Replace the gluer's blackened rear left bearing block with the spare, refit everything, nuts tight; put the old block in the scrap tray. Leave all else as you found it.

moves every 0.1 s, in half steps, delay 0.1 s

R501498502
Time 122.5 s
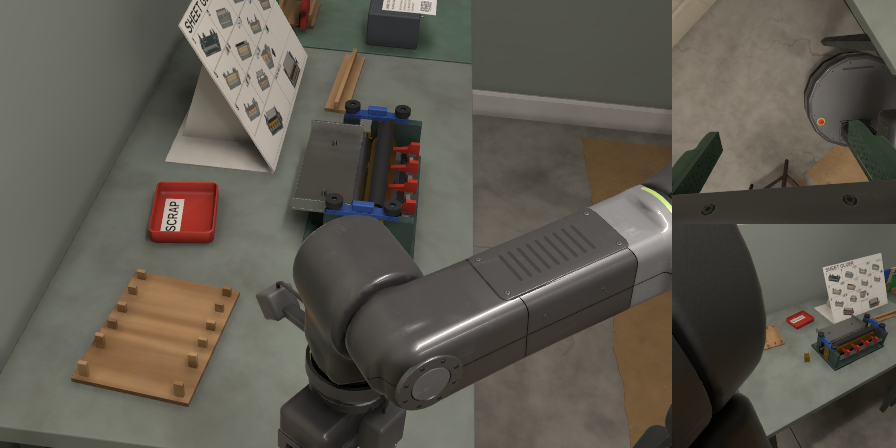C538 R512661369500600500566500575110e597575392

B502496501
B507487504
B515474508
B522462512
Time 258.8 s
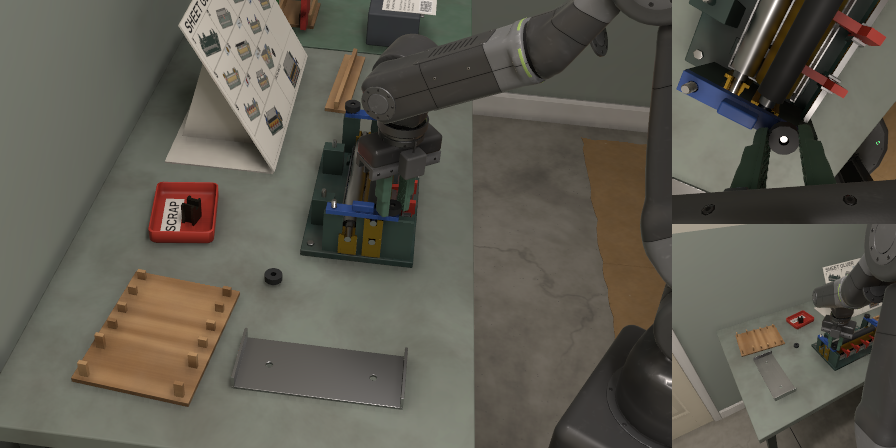C538 R533698513500600501596500527024e589581467

R503500500498622501500
R503500500500622503500
R503500500500624503500
R504500502500626503500
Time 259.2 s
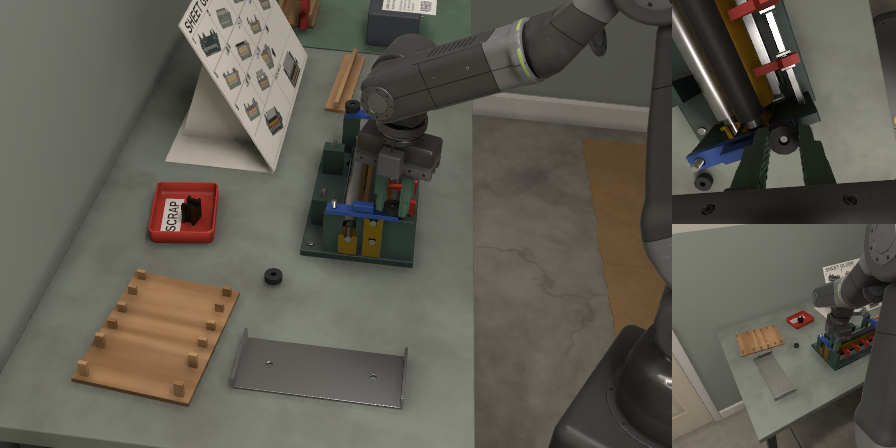C538 R533698513500600501582500443024e589581467

R504500502498618501500
R504500499498578501500
hold
R503498500500508500500
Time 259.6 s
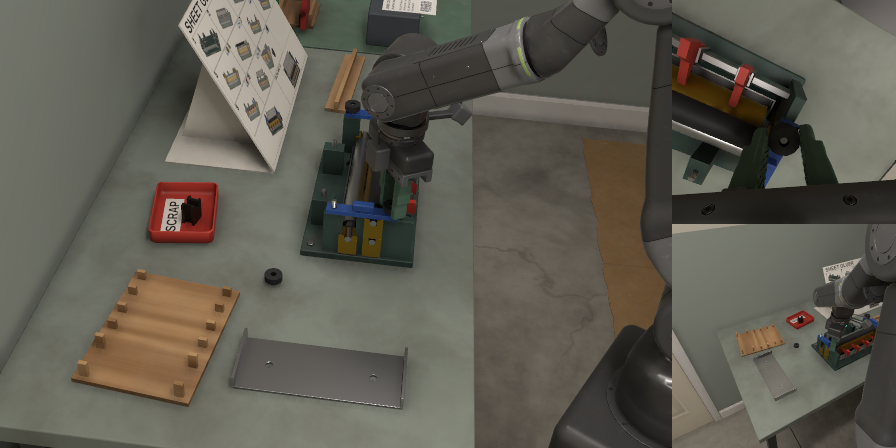C538 R533698513500600500540500408026e589581467

hold
hold
R503498500500502500510
R503498500500502500505
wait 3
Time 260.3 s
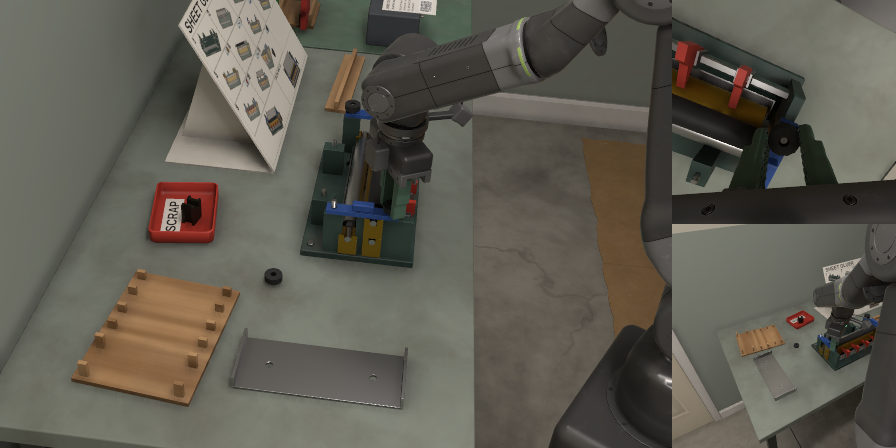C538 R533698513500600500538500408031e589581467

hold
R503500500
hold
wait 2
R503476500500496500510
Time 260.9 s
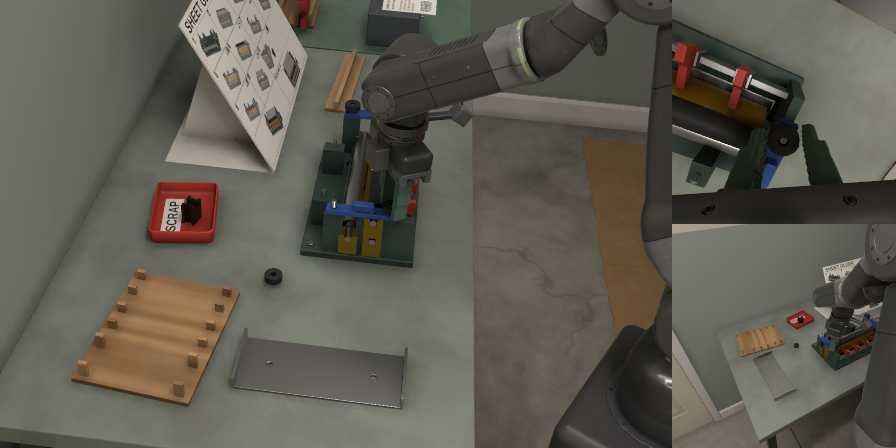C538 R533698513500600500538500408030e589581467

R499452498500488500500
R478446492501452502500
R452458485500414500500
R428470478500394500500
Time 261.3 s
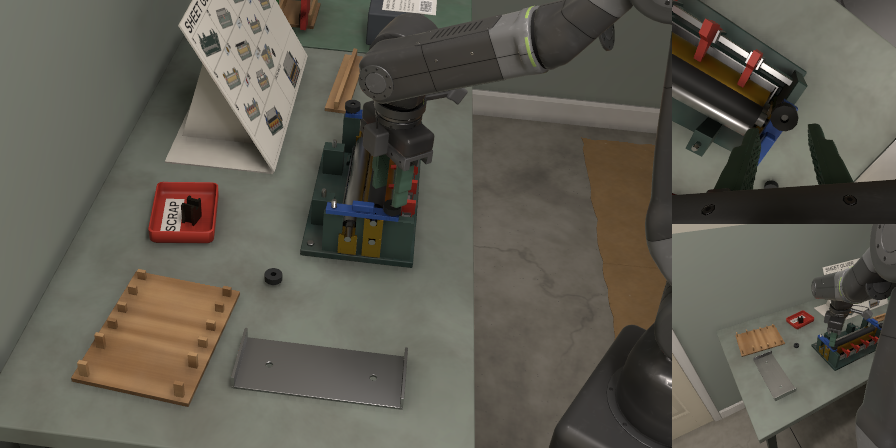C538 R528688511500600501567501426040e591579464

R416482472500392500500
R409494470500392500500
R409502470500390500500
R416512472500390500500
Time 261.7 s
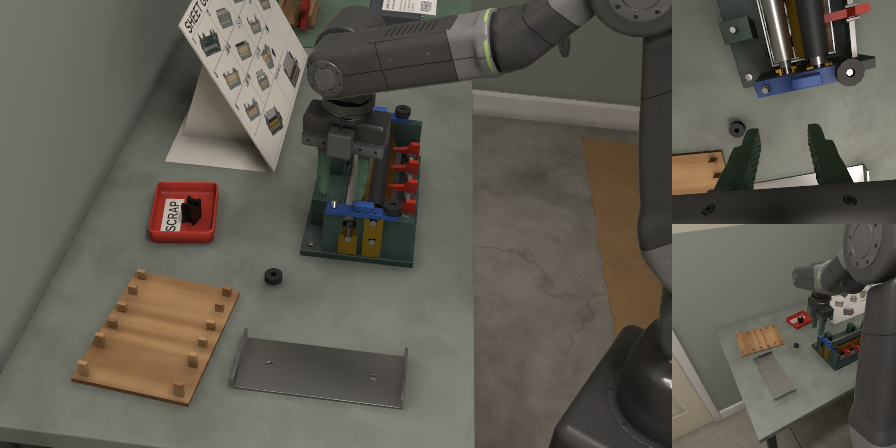C538 R509687505500600500600500496040e580584464

R424522476500390500500
R438536480501392502500
R451550483501392502500
R464564488500392500500
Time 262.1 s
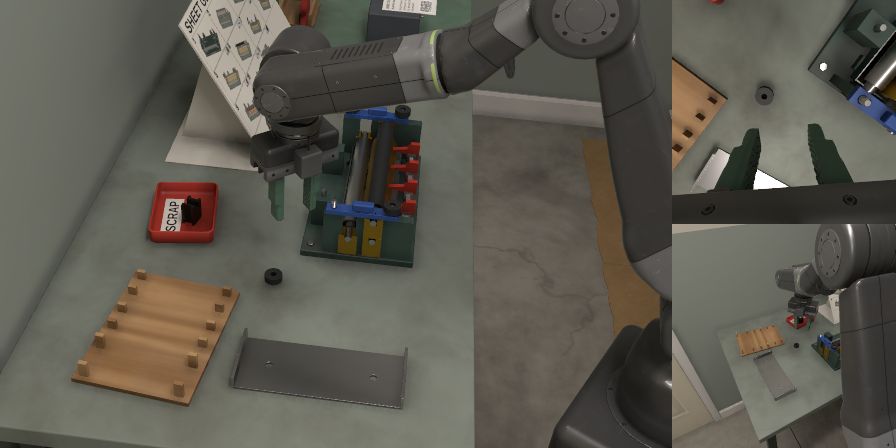C538 R494694500500600501572500569040e568591464

R472572491500394500500
R486564496500414500500
R496550498501438502500
R503526500500466503500
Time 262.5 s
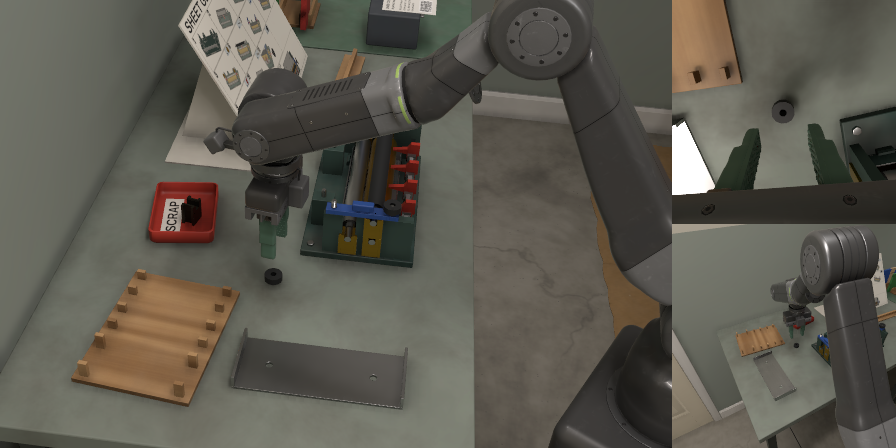C538 R490708499500600501517499599040e559597465

R503508500
hold
hold
R503514500
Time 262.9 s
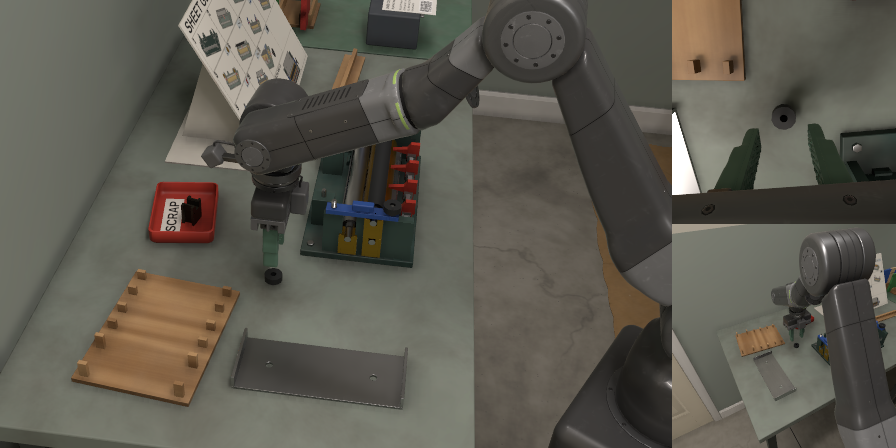C538 R490709499499600500512500599040e559597465

R503532500
R503546500500500497500
R503546500
R503540500
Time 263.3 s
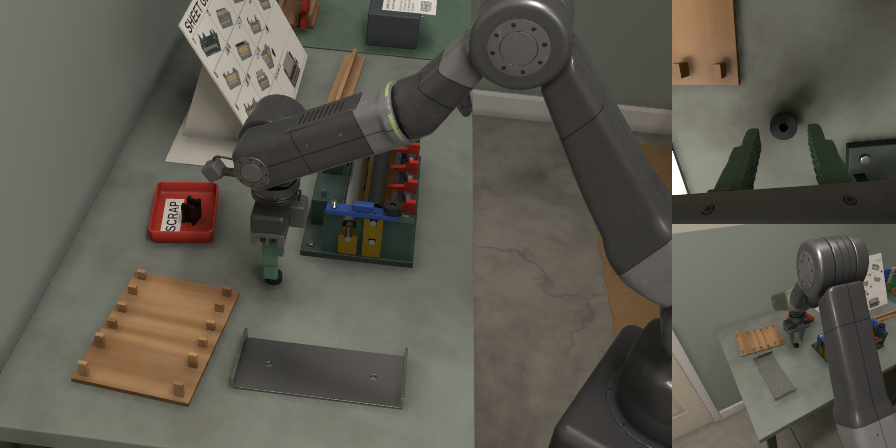C538 R490718499501600500512500599040e555601466

R503528500
R503514500
hold
hold
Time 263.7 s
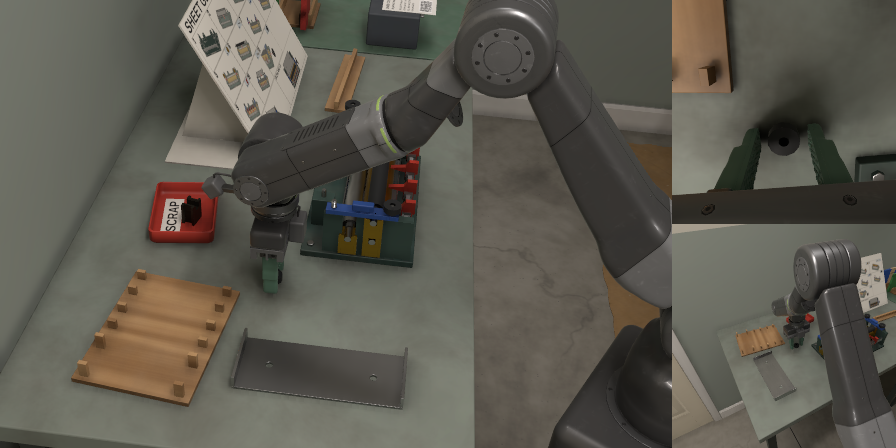C538 R490722499500600500512500599040e553602466

R501498502500500500460
hold
hold
hold
hold
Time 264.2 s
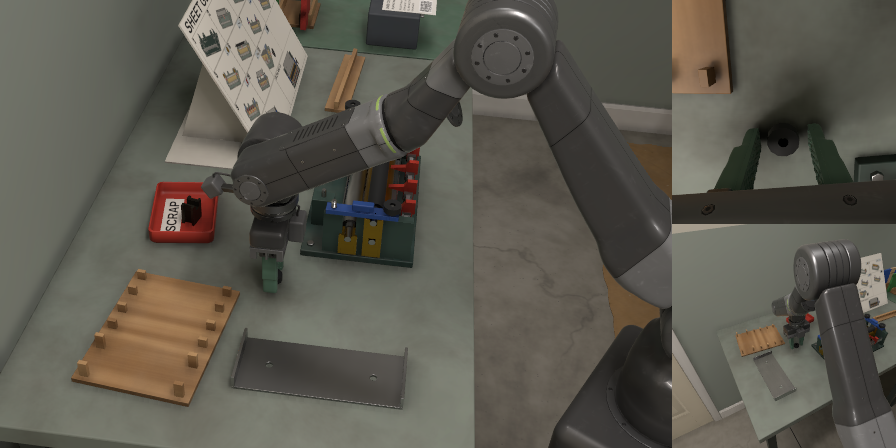C538 R490722499501600500512500599028e553603467

hold
hold
hold
R503480500498488501500
R503458500498470501500
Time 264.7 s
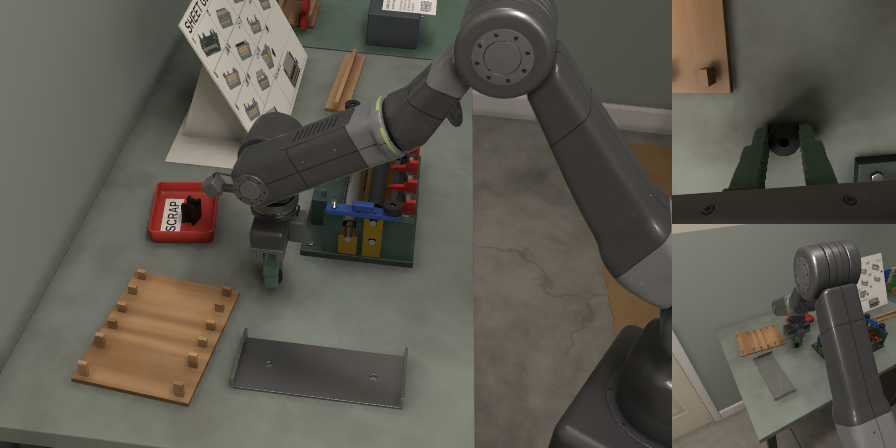C538 R490721499500600500509500600026e554602466

R506438501500440500500
R507432502502412499500
R509428505500398500500
R512432508500394500500
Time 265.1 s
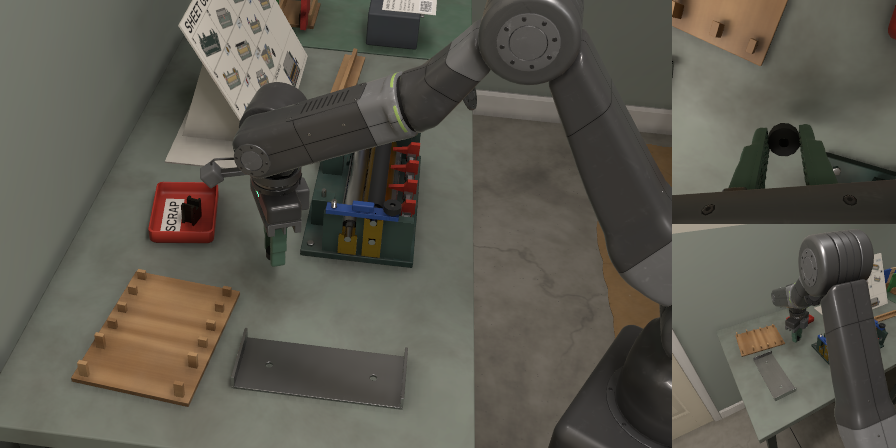C538 R491707499500600500453500588026e560596465

R517438512500394500500
R523444515500394500500
R530450522500394500500
R537458527500394500500
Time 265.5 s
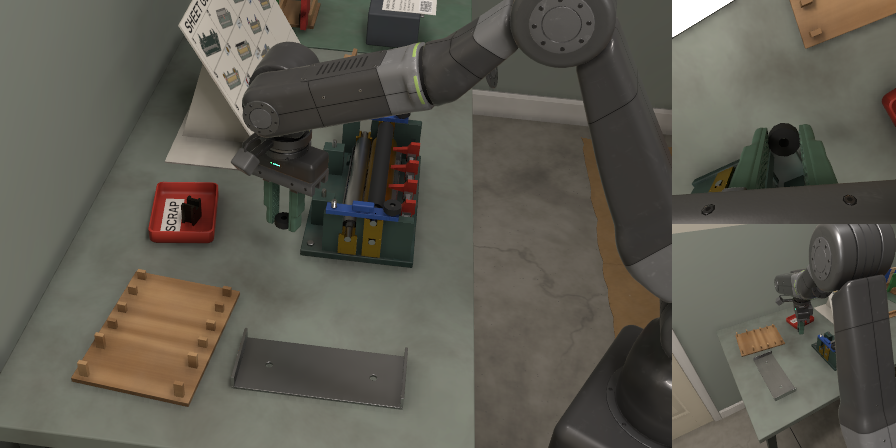C538 R496694503500600500402500520026e568591465

R549472535500394500500
R555482540500394500500
R559492542502396499500
R555498540502398499500
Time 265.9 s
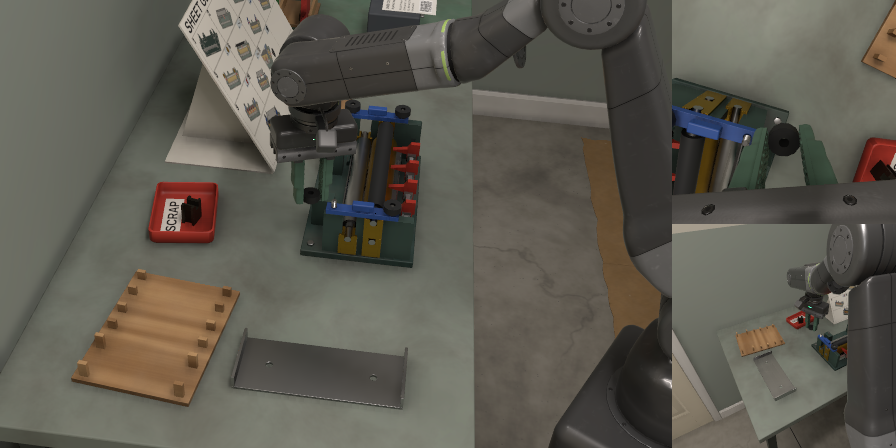C538 R506691511500600500411500455026e575587468

R541508529500416500500
R525510518500442500500
R513508507500468500500
hold
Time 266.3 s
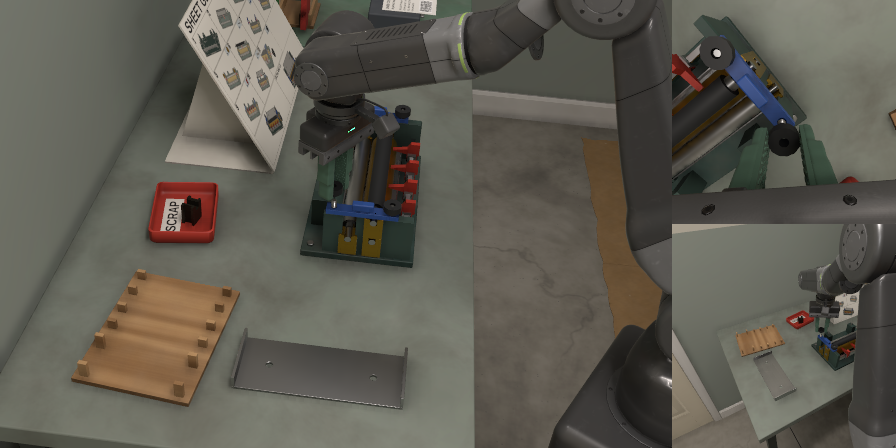C538 R511693515500600500441500419026e577586469

hold
hold
R501508502
R501518502
R503522500
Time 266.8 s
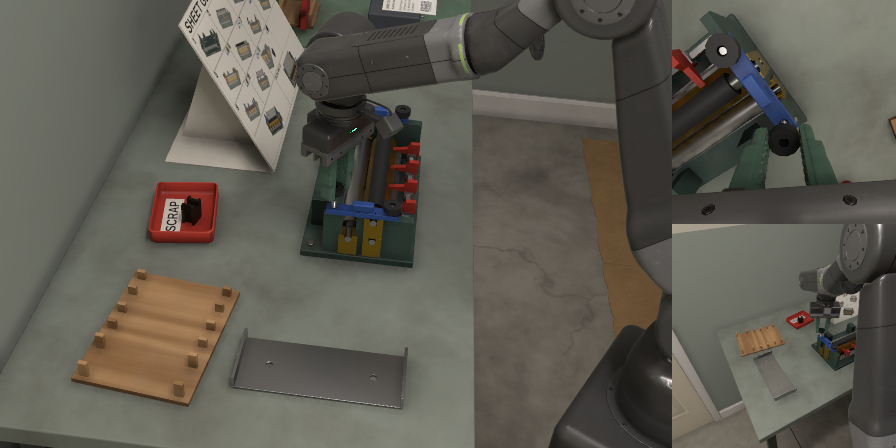C538 R511694515500600500441500419026e576587470

R503518500
R503512500
hold
hold
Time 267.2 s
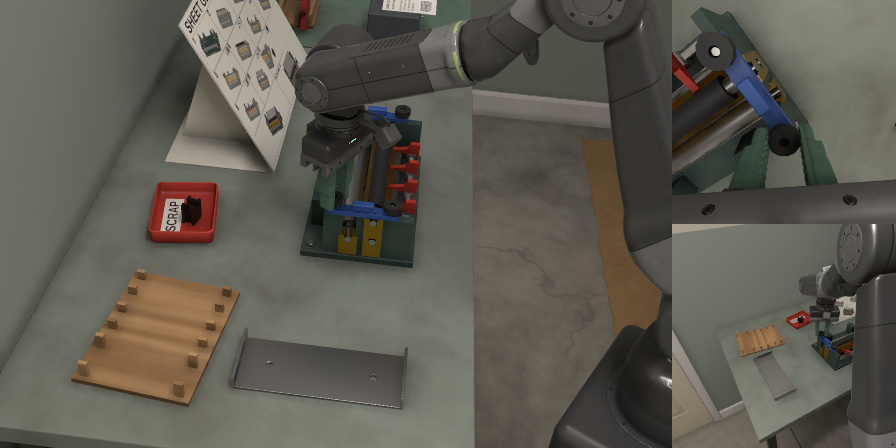C538 R511697515500600500441500419026e575588470

R501500502501550502500
R501500502501600502500
R501500502500620500500
R501500502500622500500
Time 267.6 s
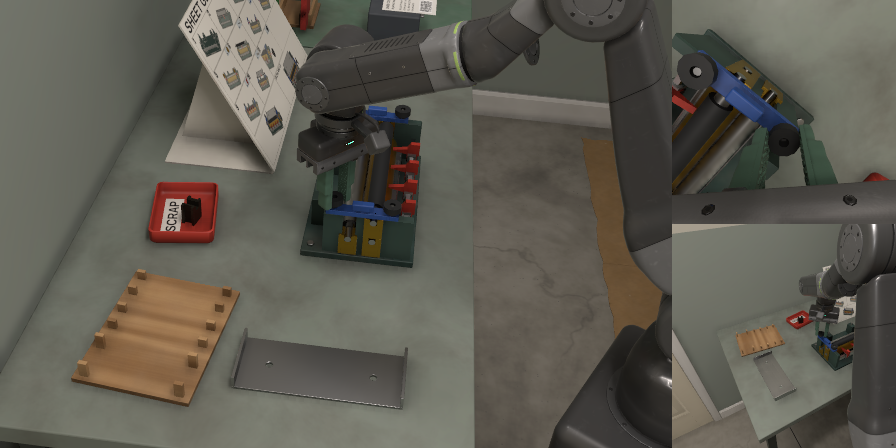C538 R511697515500600500411500454026e575588470

R501500502501622502500
R501500502501622502500
R501500502500622500500
R503500500500622500500
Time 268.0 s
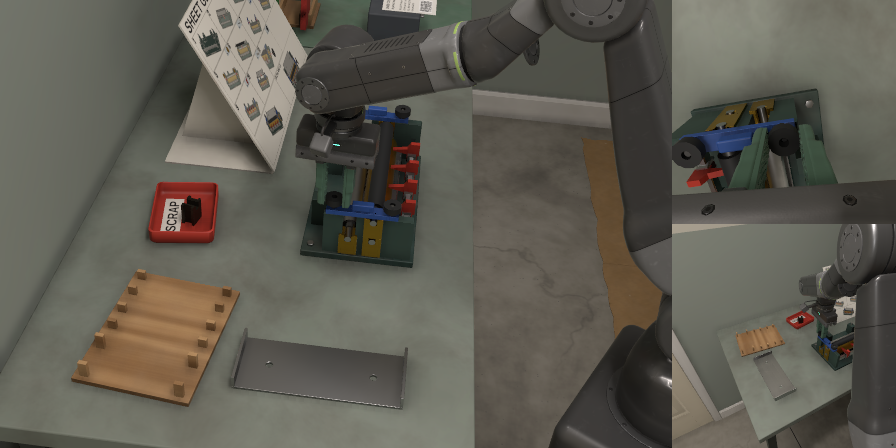C538 R511697515500600500409500541026e575588470

R503500500501622502500
R503500500500622500500
R503500500500622500500
R503500500501622502500
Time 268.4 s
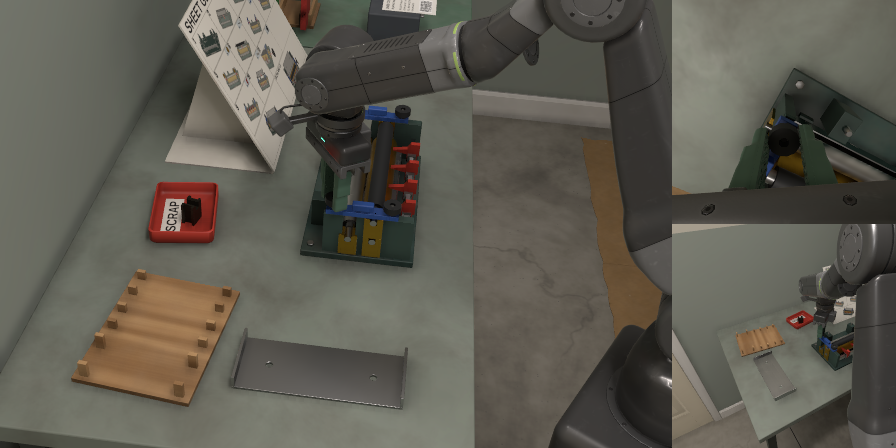C538 R511697515500600500486500599026e575588470

R503500500500622500500
R503500500500622500500
R503500500501622502500
R503500500501622502500
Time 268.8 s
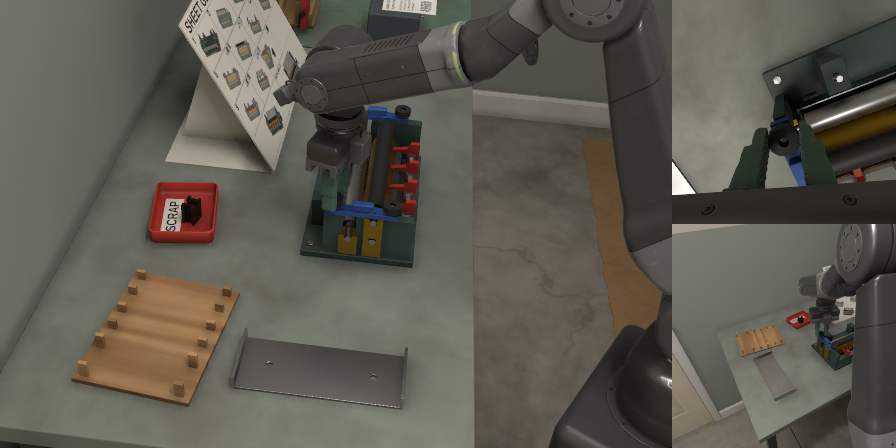C538 R511697515500600500560500580026e575588470

R503500500500622500500
R503500500498622501500
R503500500500622503500
R503500500500622500500
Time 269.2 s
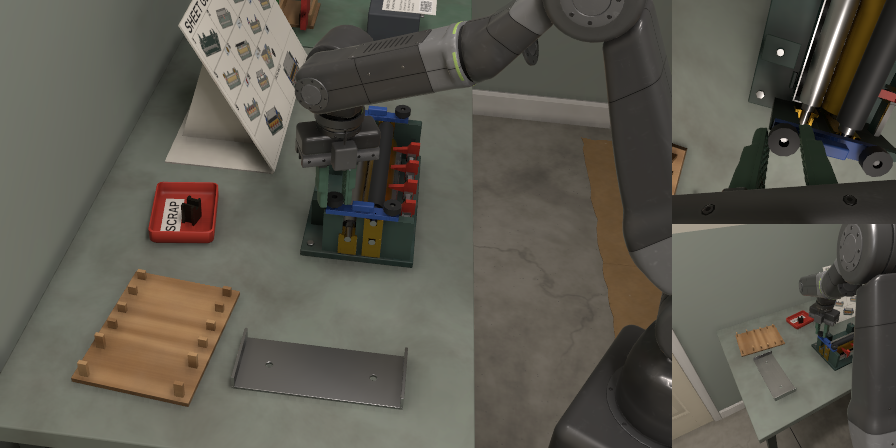C538 R511697515500600500600500503026e575588470

R503500500500624500500
R502500499501624502500
R502500499501622502500
R503500500500622503500
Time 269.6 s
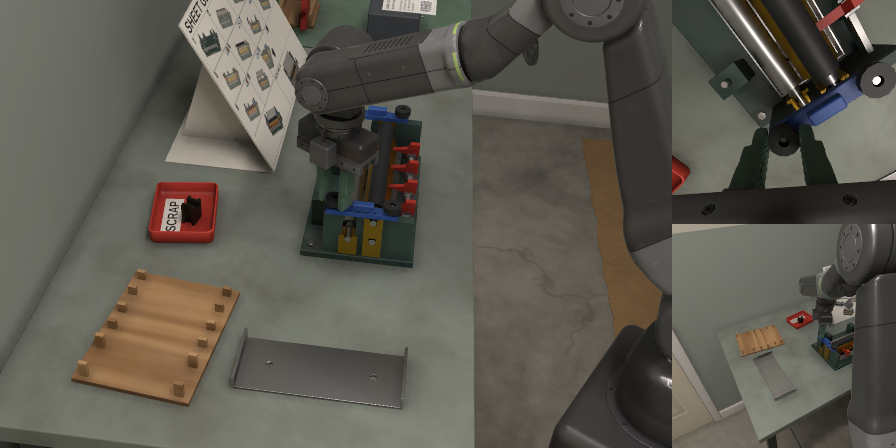C538 R511697515501600500565500424026e575588470

R501500502500622503500
R501500502501614502510
R501500502500572500504
R501500502501518502500
